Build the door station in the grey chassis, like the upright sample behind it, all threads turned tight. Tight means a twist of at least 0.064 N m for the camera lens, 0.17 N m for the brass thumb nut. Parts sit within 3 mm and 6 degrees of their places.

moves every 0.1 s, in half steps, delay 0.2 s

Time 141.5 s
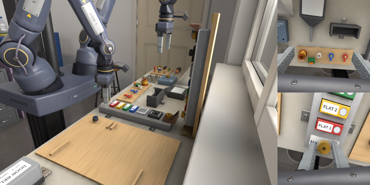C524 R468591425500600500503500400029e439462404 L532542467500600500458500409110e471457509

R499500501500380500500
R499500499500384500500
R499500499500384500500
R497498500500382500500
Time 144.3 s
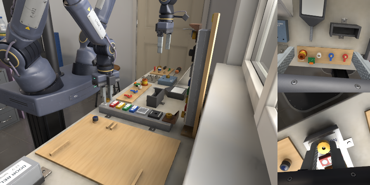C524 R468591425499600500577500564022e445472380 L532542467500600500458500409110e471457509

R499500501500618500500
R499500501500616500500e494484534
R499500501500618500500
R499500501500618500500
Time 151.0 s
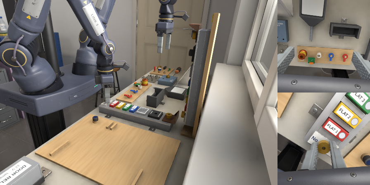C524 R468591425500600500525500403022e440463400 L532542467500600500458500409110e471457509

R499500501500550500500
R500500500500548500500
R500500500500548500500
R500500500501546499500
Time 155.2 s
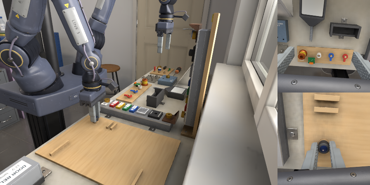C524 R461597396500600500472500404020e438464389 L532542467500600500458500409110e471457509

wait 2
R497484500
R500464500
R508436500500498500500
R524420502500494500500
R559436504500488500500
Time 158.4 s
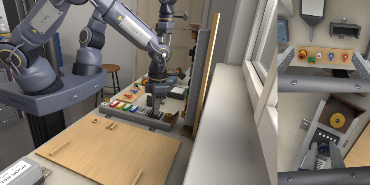C524 R520590401500600500510500400020e459483388 L532542467500600500458500409110e471457509

hold
R499498499500546500500
R499498499500592500500
R500498500500616500500
R499498499500616500500
R499498499500616500500
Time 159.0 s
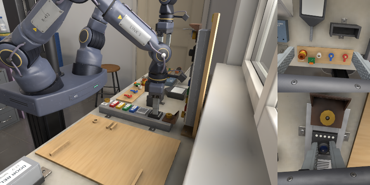C524 R520590401500600500468500405020e459482391 L532542467500600500458500409110e471457509

R497498500500618500500
R497498500500614500500
R497498500500614500500
R499498499500618500500
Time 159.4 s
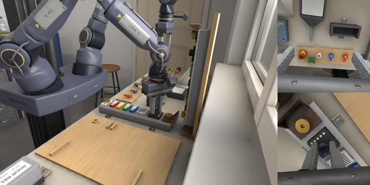C524 R520590401500600500408500460020e460481400 L532542467500600500458500409110e471457509

R499500499500616500500
R499500499500614500500
R497500500500610500510
R497500500500572500506e504506518
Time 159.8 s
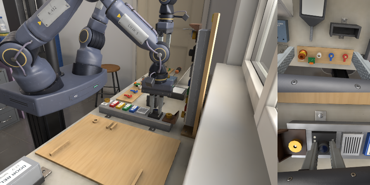C524 R520590401500600500409500541020e460481409 L532542467500600500458500409110e471457509

R497498500500524500500
R497498497500458500500
R497498500500408500500
R499498499500380500500
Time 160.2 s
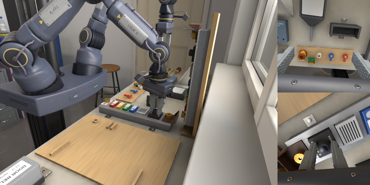C524 R520590401500600500432500573026e461481413 L532542467500600500458500409110e471457509

R499500499500376500500
R499498499500378500500
R499498501500380500500
R499498501500378500500
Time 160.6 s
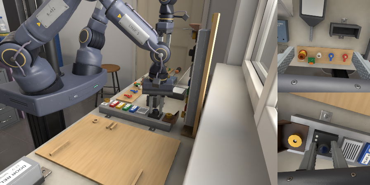C524 R520590400500600500400500498026e460481405 L532542467500600500458500409110e471457509

R497498500501376499500
R499498499501378499500
R497498500500378500500
R497500500500376500500
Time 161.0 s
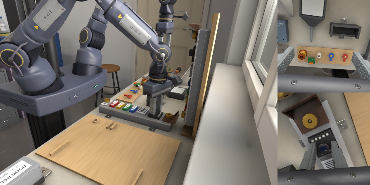C524 R520590401500600500437500422026e459481396 L532542467500600500458500409110e471457509

R497500500500380500500
R497500500500378500500
R499498501500380500500
R500498500501378499500
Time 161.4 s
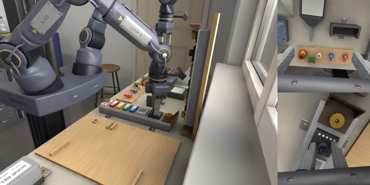C524 R520590401500600500520500402026e459483387 L532542467500600500458500409110e471457509

R497498500501378499500
R497498500499376499500
R497500500499380499500
R497500500500380500500
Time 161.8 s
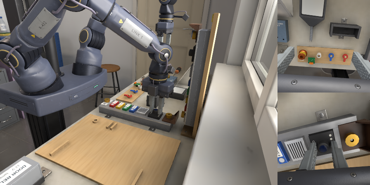C524 R520590401500600501589500454026e459487380 L532542467500600500458500409110e471457509

R499498499500388500490
R500498500500426500500
R499498501500468500500
R497500500500492500500
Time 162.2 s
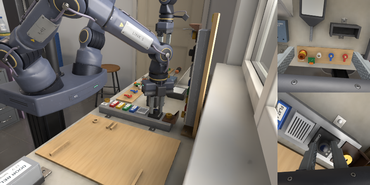C524 R520590401500600500595500533026e458491374 L532542467500600500458500409110e471457509

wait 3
R497498500500500500495
hold
hold
R499498501500550500500
R499498501500598500500
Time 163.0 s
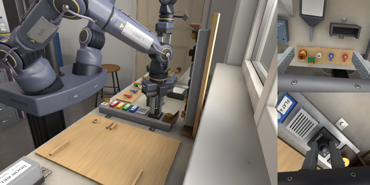C524 R520590401499600500592500540020e458491373 L532542467500600500458500409110e471457509

R499498501500618500500
R497498500500622500500e502484526
R499500499500624500500
R499500499500622500500
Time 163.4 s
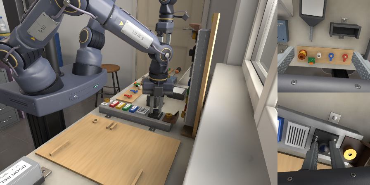C524 R520590401500600500599500486020e459489377 L532542467500600500458500409110e471457509

R500500500500624500500
R499500501500622500500
R500500500500622500500
R500500500500620500500
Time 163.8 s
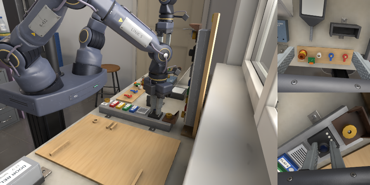C524 R520590401500600500552500414020e459485383 L532542467500600500458500409110e471457509

R499500499500620500500
R499500499500622500500
R499500499500620500500
R499500499500620500500
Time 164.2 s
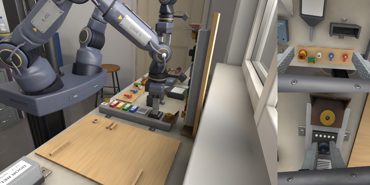C524 R520590401500600500467500406020e459482392 L532542467500600500458500409110e471457509

R499500499500624500500
R499500499500622500500
R499500499499620501500
R499500499499620501500
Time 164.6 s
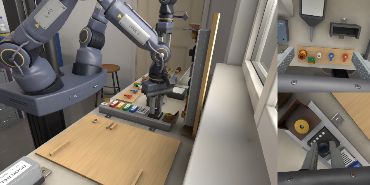C524 R520590401500600500406500465020e460481401 L532542467500600500458500409110e471457509

R496500499500624500500
R496500499500614500510
R496500499499574501506
R496500499499524501500
